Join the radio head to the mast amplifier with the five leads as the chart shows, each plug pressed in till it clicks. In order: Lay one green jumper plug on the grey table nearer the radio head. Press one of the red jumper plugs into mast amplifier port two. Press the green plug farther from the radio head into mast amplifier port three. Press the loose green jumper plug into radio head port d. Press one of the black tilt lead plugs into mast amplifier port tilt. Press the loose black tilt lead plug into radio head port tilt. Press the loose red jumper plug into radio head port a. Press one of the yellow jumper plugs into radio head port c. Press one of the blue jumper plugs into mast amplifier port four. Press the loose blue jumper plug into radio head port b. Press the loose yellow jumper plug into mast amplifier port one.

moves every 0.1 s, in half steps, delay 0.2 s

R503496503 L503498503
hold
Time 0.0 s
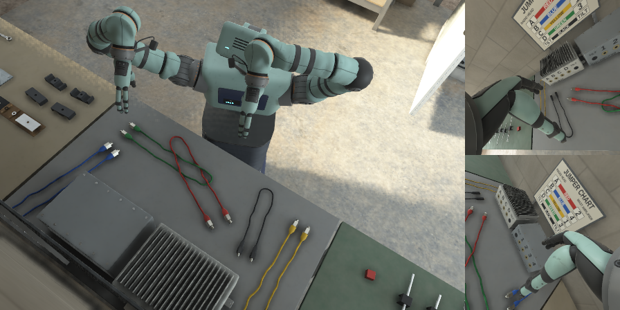C558 R442698420500600500487500401081t513490603i520589604m505590605e408702485 L527698403500600500513500599081t513510603i520411604m505410605e604669429

Li501500500
L503496501m501500500
Li502500500m502500500
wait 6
Ri501500500
Rm501500500
Ri502500500m502500500
hold
hold
hold
hold
Ri500499500 Li500501500
R503494501t500506501i500491501m500494500 L503494503t500494501i500509501m500506500
R503490501t500511501i500486501m500488500 L503492503t500489501i500514501m500512500e496506491
R503490503t500512501i500486501m500488500 L503492503t500488501i500514501m500512500e495508487
R503492503t500512500i500488500m500488500 L503492501t500488500i500512500m500512500e496508489
R503492503t500511500i500489500m500488500 Lt500489500i500511500m500512500e497504493
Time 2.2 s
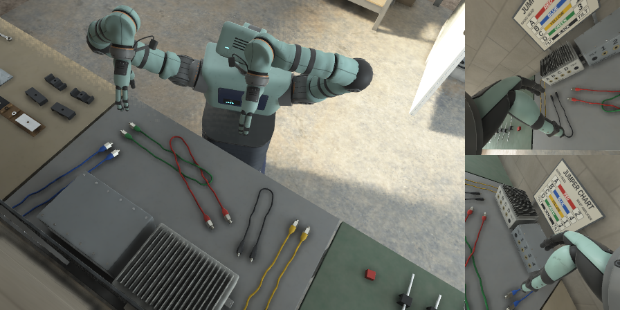C558 R442697420500600500487500401066t513499605i520576606m505579605e408702485 L527697404500600500513500599065t513501605i520424606m505421605e604669428

Rt500512500i500490500m500488500 Lt500488500i500510500m500512500
Rt500510500i500495500m500493500 L503496503t500490500i500505500m500507500
Rt500504500i500497500m500495500 Lt500496500i500503500m500505500
Rt500503500m500497500 Lt500497500m500503500
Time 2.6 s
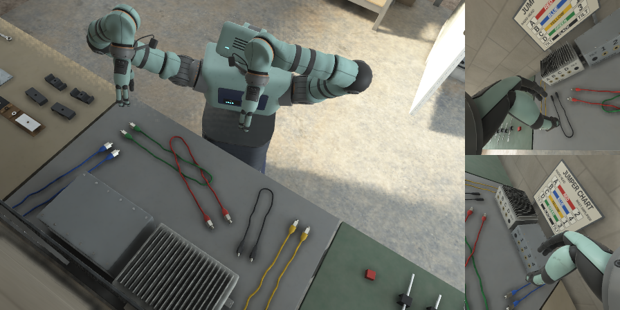C558 R442696420500600500487500401040t513513605i520564606m505566605e409701485 L527696403500600500513500599040t513487605i520436606m505434605e603669428

Rt500503499i500497499 Lt500497499i500503499
R503496503t501514497i499492498m500493498 L503496503t501486497i499508498m500507498
R504494505t500501500i500501500m500499500 L504494505t500499500i500499500m500501500
Ri500503501 Li500497501
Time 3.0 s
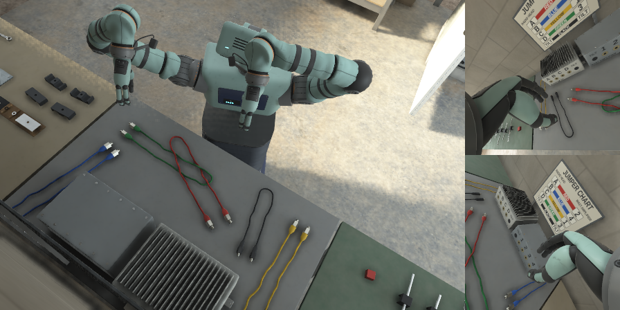C558 R442696420500600500487500401030t513519604i520560605m505562605e409701485 L527696403500600500513500599030t513481604i520440605m505438605e603669428

hold
hold
hold
L502496499499500503500
L501496493498500505500
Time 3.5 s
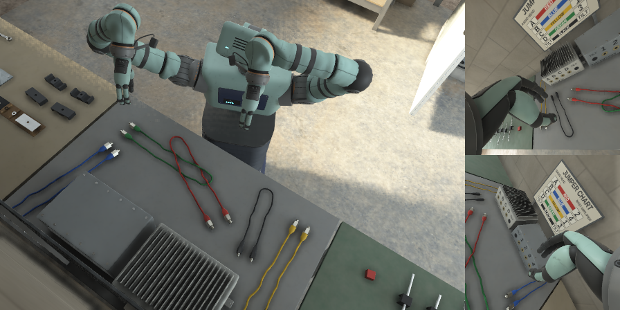C558 R442696420500600500487500401033t513517604i520563606m505562605e409701485 L527696404500600500513500599033t513483604i520437606m505438605e604669428

L500494483496498510500
L495488472492496518500e512508493
L493484460488498524500e517510493
R503496503 L493478449481498529500e523516488
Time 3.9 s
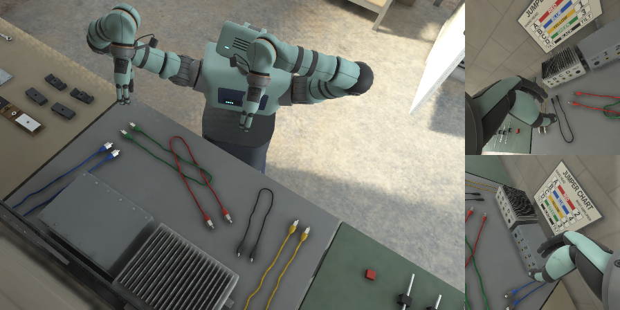C558 R442696420500600500487500401033t513517604i520563606m505562605e409701485 L526695399492600497512504599033t513483604i520437606m505438605e605671427

L491472441477500535500e527520487
L493464434474504538500e532520487
L497456428468506539500e535524486
L501446426460510540500e540528486
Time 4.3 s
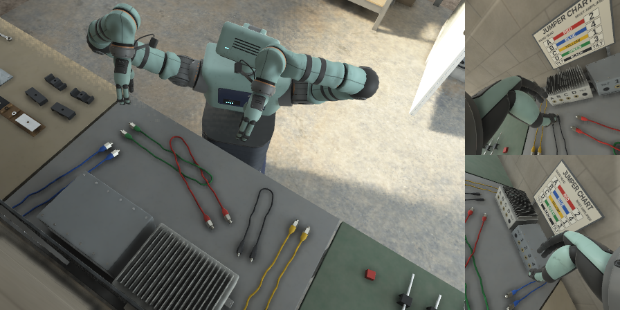C558 R442696420500600500487500401033t513517604i520563606m505562605e409701485 L523689385468593482509522597033t513483604i520437606m505438605e611674425

L507440431453516538500e544532487
L514434438449520533500e546534490
L519436451444524527500e546536492
L523444467438530518500e550538495
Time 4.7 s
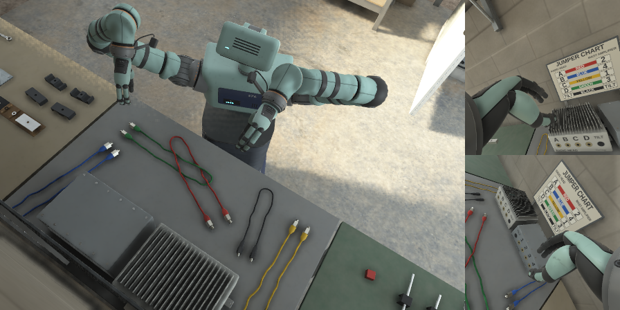C558 R442696420500600500487500401033t513517604i520563606m505562605e409701485 L523676369442571459509555583033t513484604i520437606m505438605e620680423

L529456486435534509500e551538499
L530476505434536496500e550540501
L531502518436538485500e547540505
L532532526439540473500e546542507
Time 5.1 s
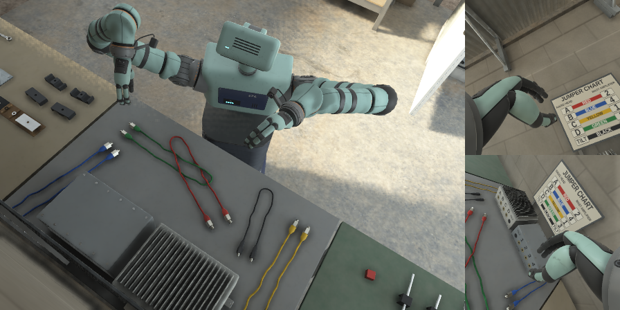C558 R442696420500600500487500401033t513517604i520563606m505562605e409701485 L527666364428547449518584551033t513484604i520437606m505438605e628686423

L534560532446540461500
L539586532453536452500e540536514
L547606531459534447500e539534517
L558622526469530439500e536530520
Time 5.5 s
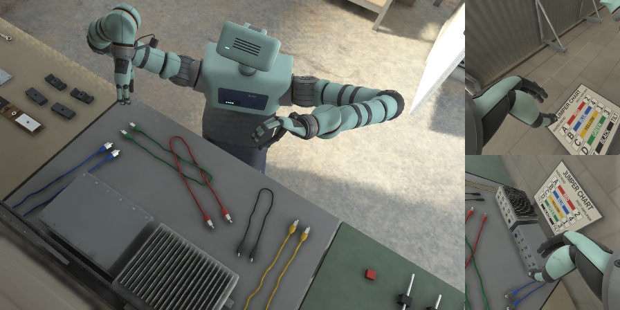C558 R442696420500600500487500401033t513517604i520563606m505562605e409701485 L534676370424543451548588502033t513484604i520437606m505438605e639694425

L567628523477526436500e530524522
L575630515484522438500e525524518
L582624512491518439500e523520519
L586612511496514441500e520518518
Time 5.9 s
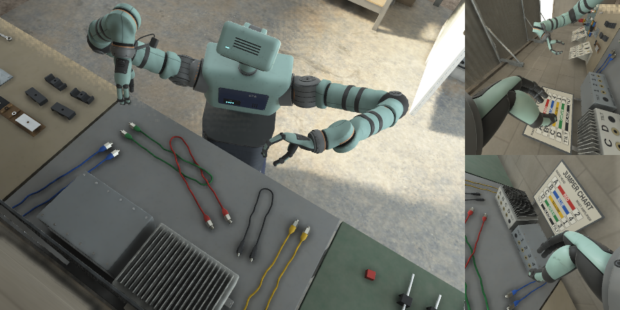C558 R442696420500600500487500401033t513517604i520563606m505562605e409701485 L547704375438564454578556472033t513484604i520437606m505438605e647701431

L584596510500510446500
L579580509502506452500
L570562509503502460500
L558548509503500469500
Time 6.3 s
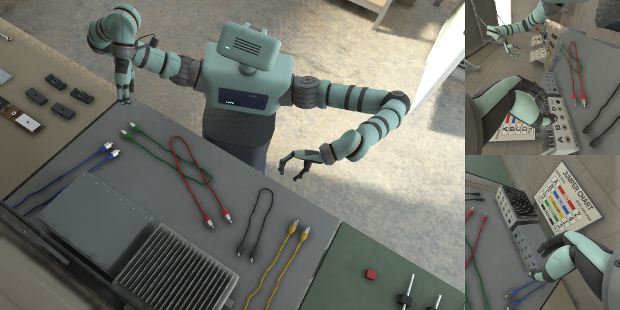C558 R442696420500600500487500401033t513517604i520563606m505562605e409701485 L569730377467584458591517463033t513484604i520437606m505438605e653706437

L542532507503500475500
L526516505502500484500
L510506504
hold
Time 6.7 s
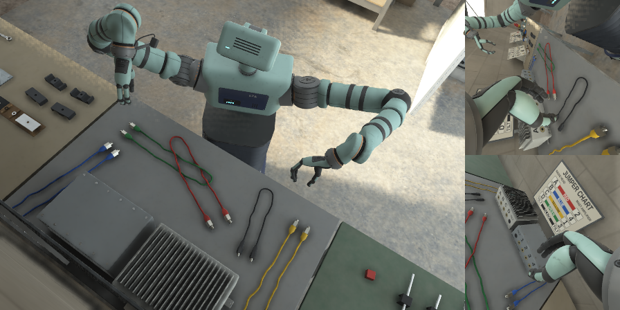C558 R442696420500600500487500401033t513517604i520563606m505562605e409701485 L579739378483590459593501463033t513484604i520437606m505438605e655707439

hold
L501496502
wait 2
R502498499498502501500
R501502493497506497500
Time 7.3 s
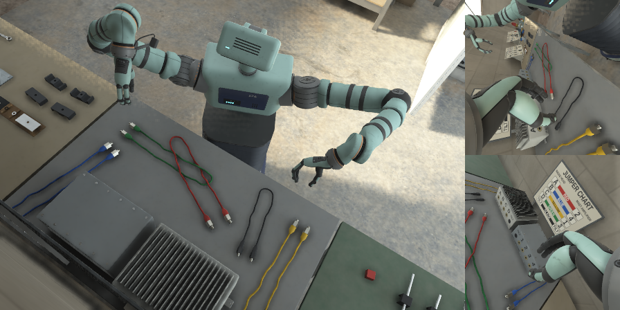C558 R442696420500600500487500401033t513517604i520563606m505562605e409701485 L579739379484590459593500463033t513484604i520437606m505438605e655707439

R500506485494510496500
R498512475491514495500
R498516464488516492500
R497518456484518491500
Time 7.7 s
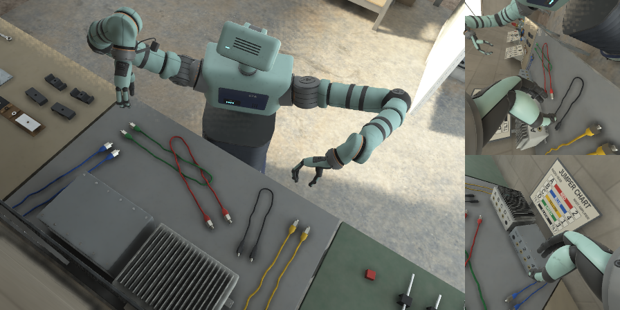C558 R442698416503600496480497402033t513517604i520563606m505562605e408702485 L579739379484590459593500463033t513484604i520437606m505438605e655707439

R497520449477520492500
R495524444473520491500e496508506
R494526438469516493500e497506508
R497524432463510493500e495508504
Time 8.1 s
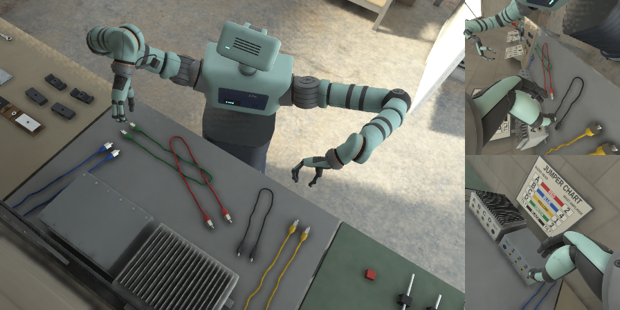C558 R442703404508598480465484408033t513517604i520563606m505562605e408703485 L579739379484590459593500463033t513484604i520437606m505438605e655707439

R503526432459504495500e493512503
R511526435457494496500e493514503
R522522442456484498500e493516503
R533516452453472502500e494518502
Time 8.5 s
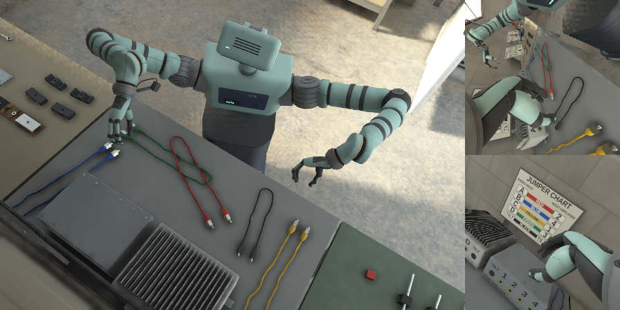C558 R442708389510589457460464416034t513516604i520563606m505562605e407705485 L579739379484590459593500463033t513484604i520437606m505438605e655707439

R542502464452462504500
R542480477452458509500
R537462490450456516500
R533454497452456521500e492516497
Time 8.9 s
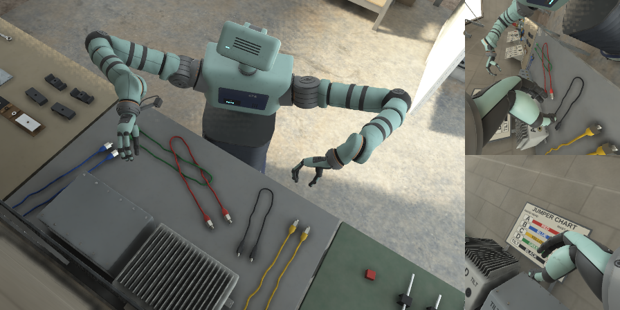C558 R451709377524568430483432428034t513516604i520563606m505562605e405709486 L579739379484590459593500463033t513484604i520437606m505438605e655706439

R535458506458458525500e489516489
R538468513463458532500e492516486
R547480520465452538500
R553502526472450543500
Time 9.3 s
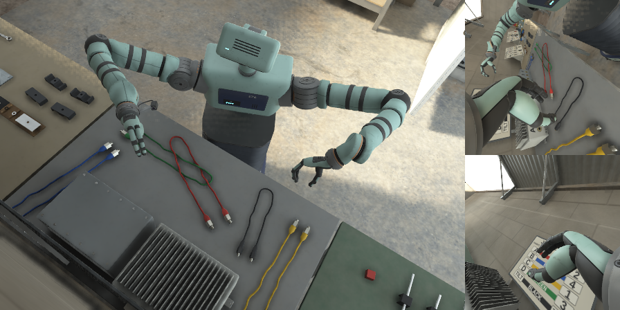C558 R459701377536550421515414452034t513516604i520563606m505562605e403712485 L579739378484590460593500463033t513484604i520437606m505438605e655707439

R548524528479454545500
R542538529488456546500
R535552527493460548500
R528560527499462550500e500500474
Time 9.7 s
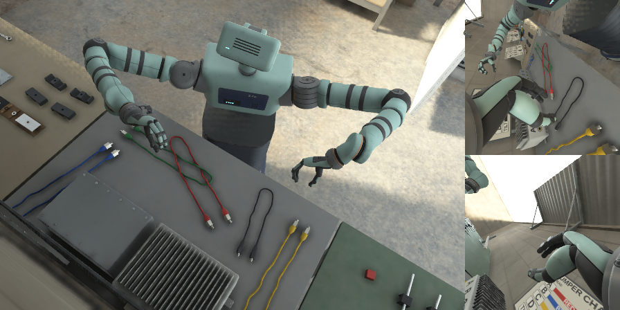C558 R470705382547551428556420480034t513516604i520563606m505562605e402714481 L579739379484590459593500463033t513484604i520437606m505438605e655707439

R517562527503466551500e503494475
R506562526505470550500e506490476
R496562523509474548500e506490476
R488556520510480548500e506488478
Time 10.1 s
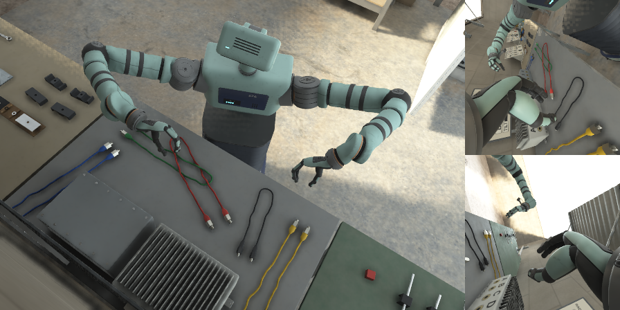C558 R474720388541568440585447499034t513516604i520563606m505562605e403713477 L579739379484590459593500463033t513484604i520437606m505438605e655707439

R481550518512484545500e506486483
R477542518512486540500e507486484
R474536515512490534500e506486487
R475528512510494530500e504490490
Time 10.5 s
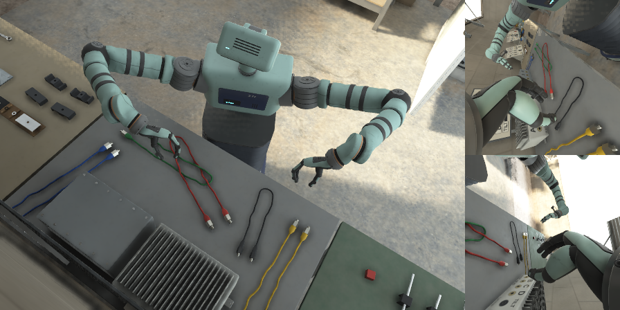C558 R470731392526582449596474507034t513516604i520563606m505562605e404710475 L579739379484590459593500463033t513484604i520437606m505438605e655707439

R478520511508496525500e504490490
R482514509506498519500e505492491
R486508508504498516500
R491504506
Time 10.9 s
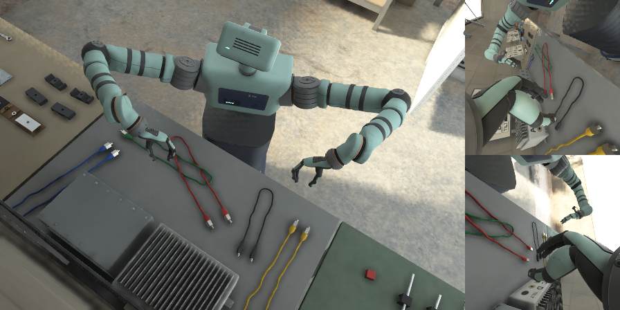C558 R464738394508589455599496511034t513516604i520563606m505562605e405707473 L579739379484590459593500463033t513484604i520437606m505438605e655707439

R497498503501500504500
hold
hold
hold
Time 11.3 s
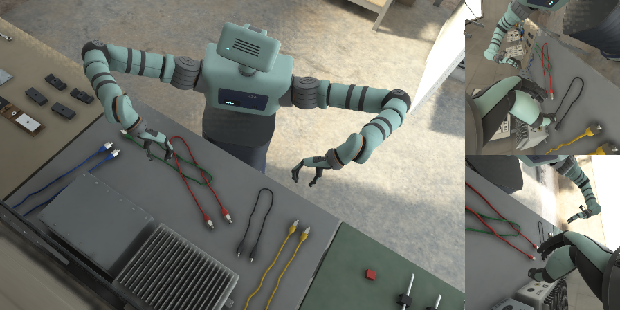C558 R462739395505590457599500512034t513516604i520563606m505562605e405707473 L579739379484590459593500463033t513484604i520437606m505438605e655707439

B501500497
B502499487
B505499472
B508498457
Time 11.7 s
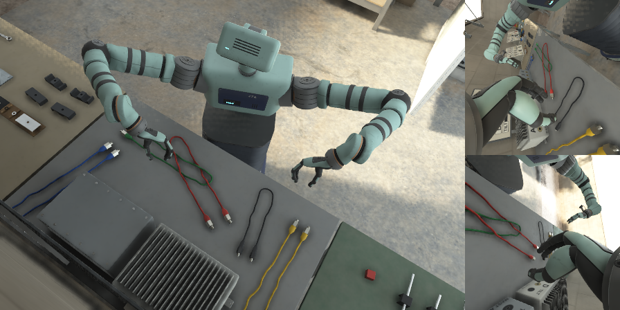C558 R461739396504590457600501510034t513516604i520563606m505562605e405707475 L577739378483590460592500461033t513484604i520437606m505438605e654707437

B509497445
B510496436
B512496432
R500496504 B512497433
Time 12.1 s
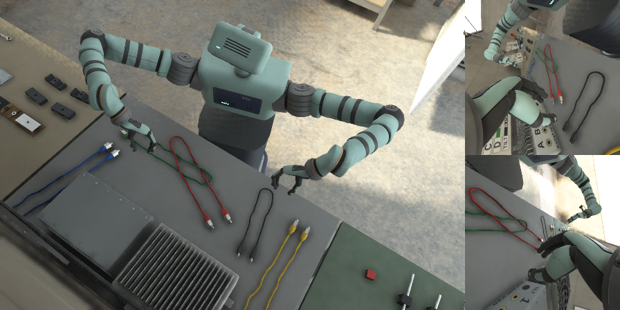C558 R445739403498590457600500496034t513516604i520563606m505562605e401707486 L558739370478590463586500449033t513484604i520437606m505438605e644707422

B511497437
B509497444
B508498455
B505498469
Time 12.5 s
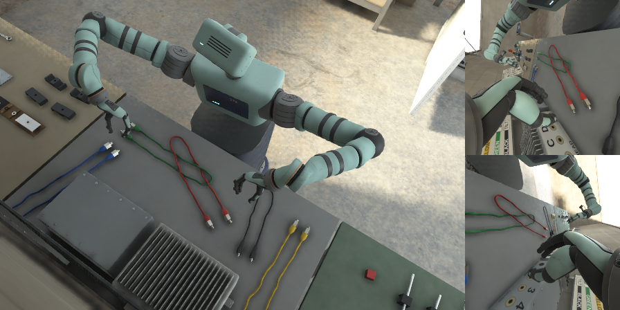C558 R424739419490590458597500477034t513516604i520563606m505562605e398707510 L528739364471590468574500433033t513484604i520437606m505438605e623707397

B503499485
hold
hold
hold
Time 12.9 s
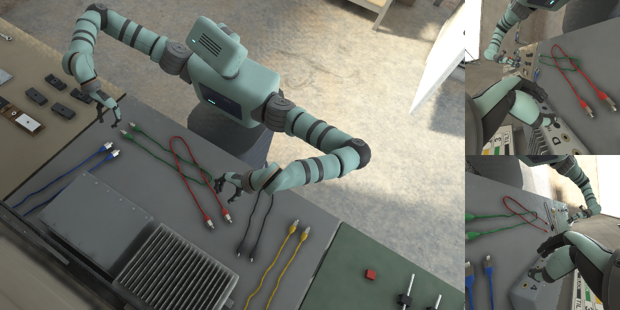C558 R417739427486590459595500469034t513516604i520563606m505562605e398707522 L516739363468590470569500427033t513484604i520437606m505438605e611707387

hold
hold
R500504506504490499500 L510500503500502500500
R504512511507480497500 L523504504500504500500
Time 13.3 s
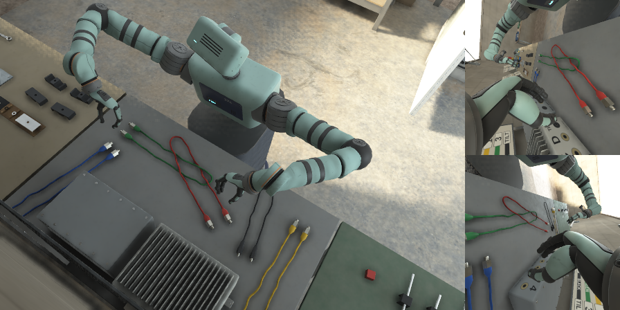C558 R417739426486590459595500469034t513516604i520563606m505562605e398707521 L517739363468590470569500427033t513484604i520437606m505438605e611707387

R507520517510468498500 L538506504500504500500
R507526519514460499500 L546510503500506500500
R508530520514456499500 L549512504500508500500
R506532521515456500500 L549510504500508500500
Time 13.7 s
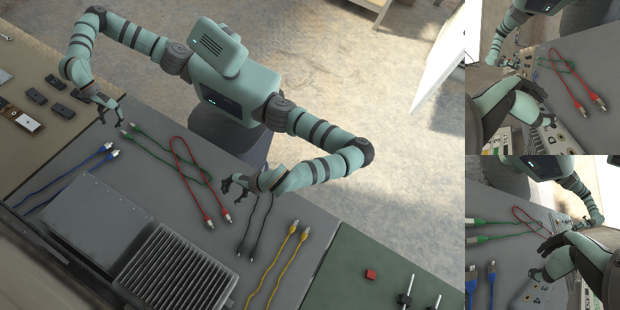C558 R418744429497593464600500492034t513516604i520563606m505562605e397708517 L524741364467590471566500425033t513484604i520437606m505438605e616709390

R508530520516456502500 L547510505499506498500
R508530520517456504500 L545510504499506498500
R508528520517456504500 L533506502
R508528520516456507500 L520502503502504499500
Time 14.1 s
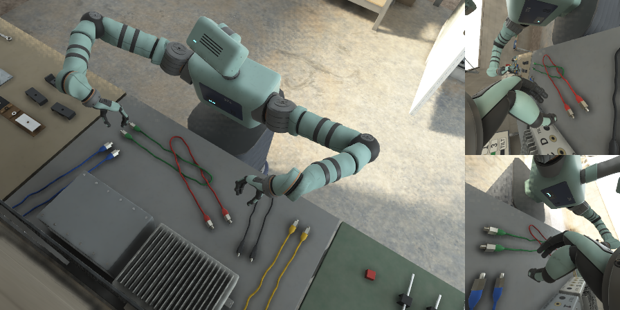C558 R420751434506597476597500526034t513516604i520563606m505562605e395708508 L534744364466590472562500422033t513484604i520437606m505438605e622712396

R508528520516456507500e501494454 L510500503
R510526520514456507500e504490455
R510526520513456510500
R511532522513458510500
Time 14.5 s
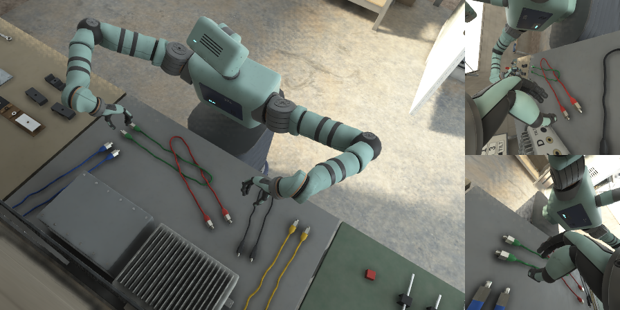C558 R421757438508599488585500553034t513516604i520563606m505562605e395708501 L537745365465590474561500420033t513484604i520437606m505438605e623712397

R510542520511460511500
R509550516508466510500
R504540511505480507500
R502524506
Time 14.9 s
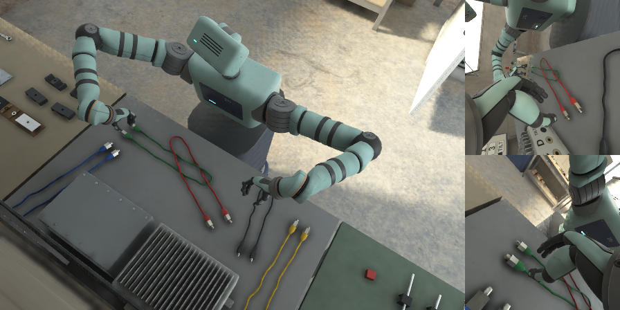C558 R424768443501600499562500579034t513516604i520563606m505562605e396708492 L537745364465590474561500421033t513484604i520437606m505438605e623712397

R501510504
hold
hold
hold
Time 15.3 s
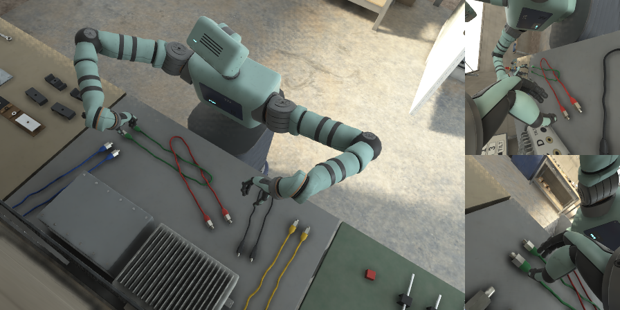C558 R424771443500600500560500580034t513516604i520563606m505562605e396709490 L537745365465590474561500420033t513484604i520437606m505438605e623712397

hold
R499498503
R497500503 L499496503
L498496505
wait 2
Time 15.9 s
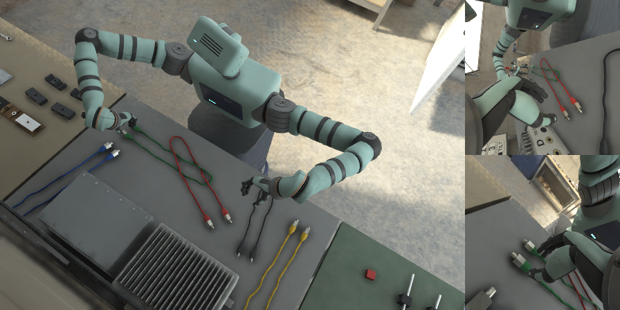C558 R423772443500600500560500580034t513516604i520563606m505562605e396709491 L536745365465590474561500420033t513484604i520437606m505438605e623712397

hold
R498520501t500505500i500494500m500495500 L501498502
R496542501
R496542501500502500500t500505500i500494500m500495500
R499532503t500504500i500493500m500495500
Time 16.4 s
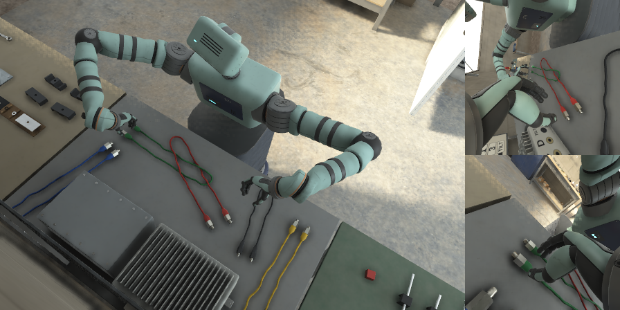C558 R423774443500600500560500580032t513517604i520562606m505561605e395710490 L536745365465590474561500421033t513484604i520437606m505438605e623712397

R501520504t500504500i500494500m500495500
R501510502t500504500i500493500m500495500
Rt500499500i500498499m500495500
Rt500501500i500497499m500499500
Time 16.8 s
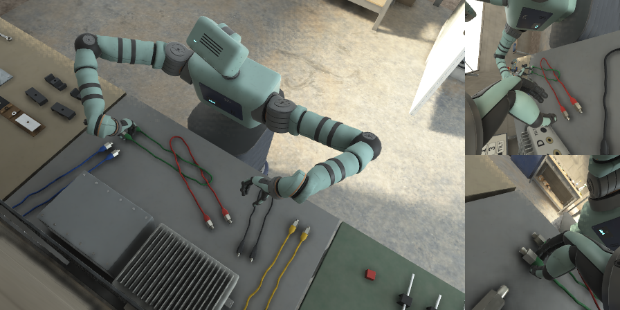C558 R423782443500600500560500580018t513523605i520553606m505554605e394714489 L536745365465590474561500421033t513484604i520437606m505438605e623712397

Rt501509497i500495498m500497498
Rt501517495i499492498m500495497
Rt502521493i498490497m500492496
Rt502519494
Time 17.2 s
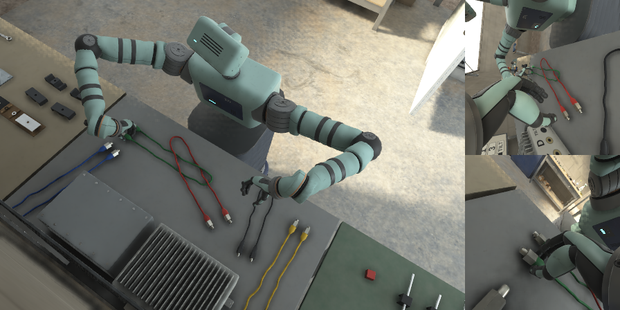C558 R423782443500600500560500580015t513524604i520551605m505552605e394714489 L536745365465590474561500421033t513484604i520437606m505438605e623712397

R501494504t502516495i499491497m499493497
R501478504t502513497i499493498m499494498 L501496502
R502458499500498500500
R513440488500486500500t502513496
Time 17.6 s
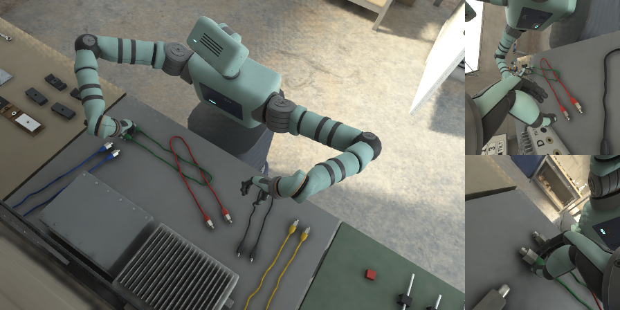C558 R423781443500600500560500580014t513525604i520550606m505552605e395713489 L536745365465590474561500421033t513484604i520437606m505438605e623712397

R523432476500472500500i499492497
R533450463500460500500t501514495e529462439
R539474457500454500500t501516495i498491497m500493497e534472424
R540488454500452500500t502518494i498490497m500492497
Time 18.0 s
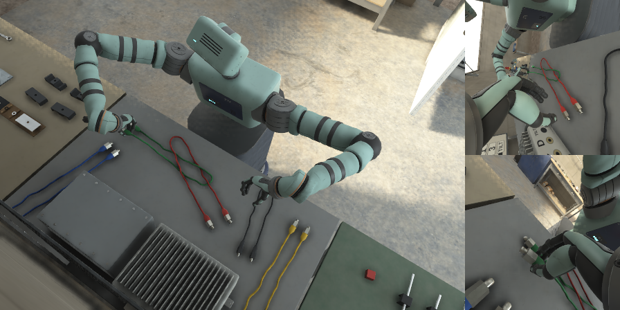C558 R425770440500600500551500586014t513525604i520551606m505552605e397708486 L536744365465590474561500421033t513484604i520437606m505438605e623712397

R540492456500452500500t502519493m500492496
R540494456500452500500i498490496
R540496456499452498500
R539496457499452498500
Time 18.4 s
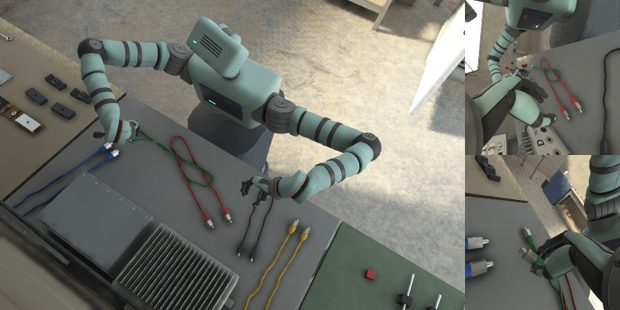C558 R435767429500600501513499599014t512525604i520550606m505552605e408702466 L536745364465590474561500421033t513484604i520437606m505438605e623712397

R539496457498452501500
R539496457498452501500
R539496457497452499500
R539496457497452499500t504518494
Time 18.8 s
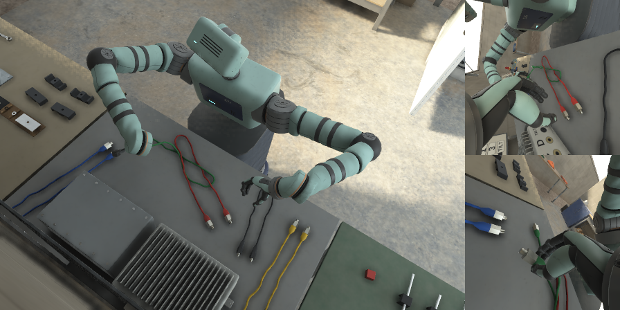C558 R444767418500600501476499597014t512525604i520550605m506552605e420699453 L536745365465590474561500421033t513484604i520437606m505438605e623712397

R539496457498454501500
R539498457500454500500
R539498457500452500500
R539498457497452499500
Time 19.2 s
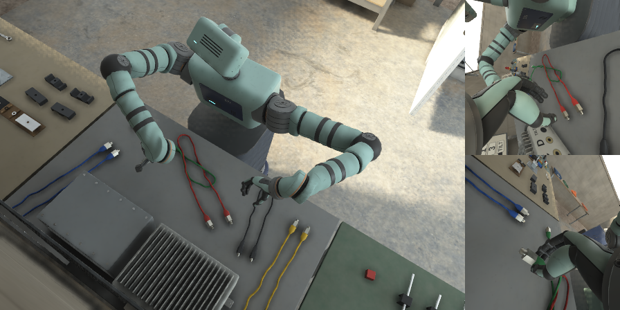C558 R453767408500600501442499582014t513525604i520550605m506552605e433696445 L536745365465590474561500421033t513484604i520437606m505438605e623712397

R539500457497452499500
R539500457497452499500
R539502457497452499500
R539504457498452501500
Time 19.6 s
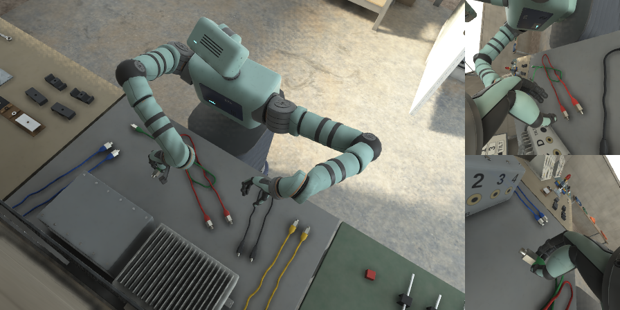C558 R460767399500600501419499559014t513525604i520550605m506552605e442695441 L537745365465590474561500421033t513484604i520437606m505438605e623712397

R538506455498452501500
R538510455499452498500
R537514457499454498500
R534526461497456499500
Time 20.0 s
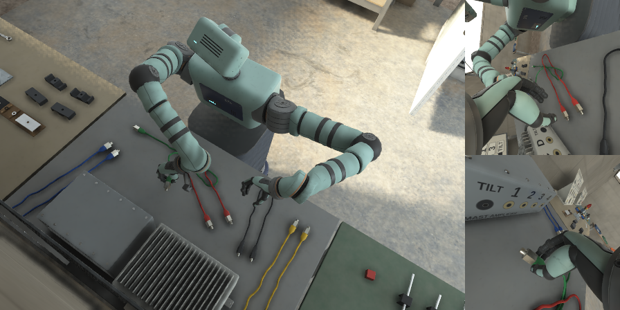C558 R471769387499600501402499520014t513525604i520550605m506552605e454697437 L537745365465590474561500421033t513484604i520437606m505438605e623712397

R530540467497462499500
R520542479497474499500e501544480
R510538492499488498500e489546483 Le497498497
R501526497t503516495i499491497m499493497
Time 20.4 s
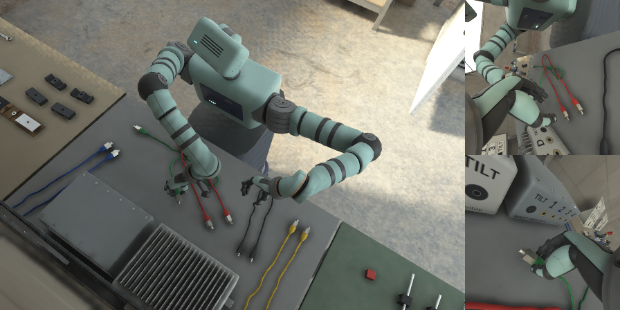C558 R477775379499600501400499492014t513525604i520550605m506552605e458701434 L537745365465590474561500421033t513484604i520437606m505438605e623712397

R499512503497500499500t503513496i499493497m499494498
hold
hold
R499498503i498492498
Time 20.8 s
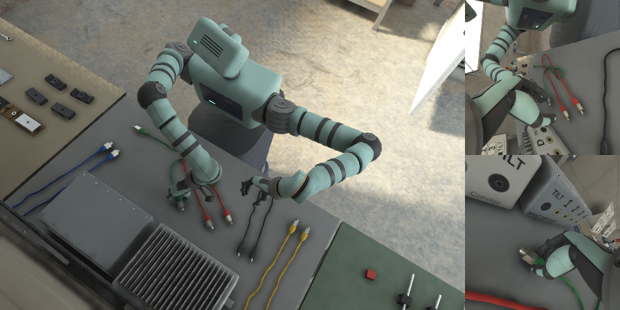C558 R479782378500600500401500486014t513525604i521551605m505552605e456708432 L536745365465590474561500421033t513484604i520437606m505438605e623712397

hold
hold
hold
hold
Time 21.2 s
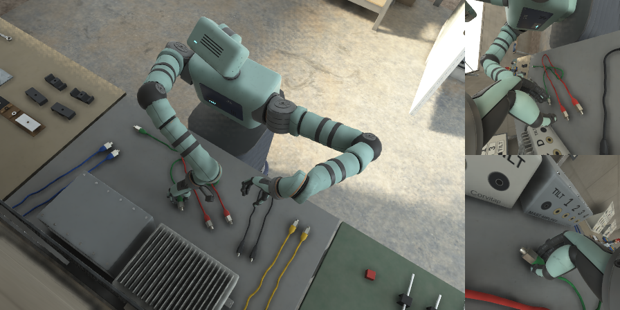C558 R479782378500600500401500486014t514525604i520551606m505552605e456708432 L536745364465590474561500421033t513484604i520437606m505438605e623712397

R500496504
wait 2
R499496503t501510498i499493498m500496499
R499494503t500503499i500498499m500499499
Rt500499500i500501500m500501500
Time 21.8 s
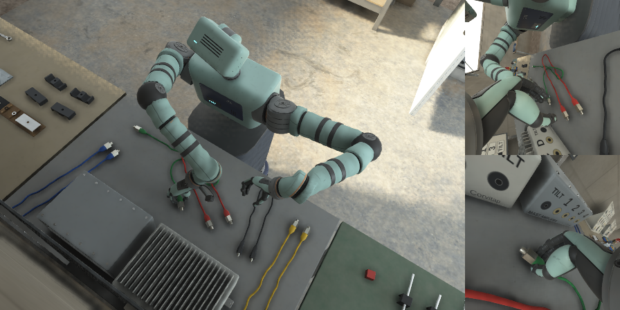C558 R478782378500600500401500486014t514524604i520551606m505552605e456707432 L536745365465590474561500421033t513484604i520437606m505438605e623712397

R499494503i500502500m500501500
R499494503t501499500i500502500m500502500
R500492504t501498500i500503500m500502500
R500486504t500494500i500507500m500506500
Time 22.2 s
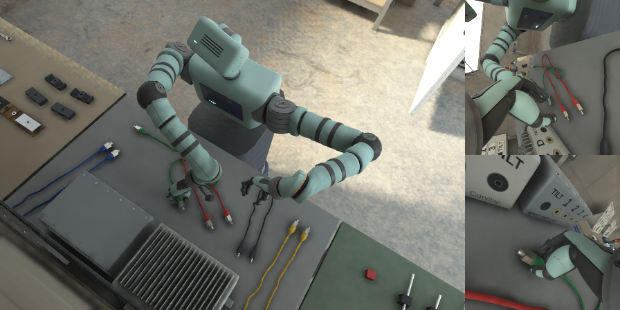C558 R478781378500600500401500486018t513523604i520553606m505554605e456707432 L537745365465590474561500421033t513484604i520437606m505438605e623712397

R499480503t500490500i500512500m500510500
R499466503t499493500
R499452503i500505500
R499448503
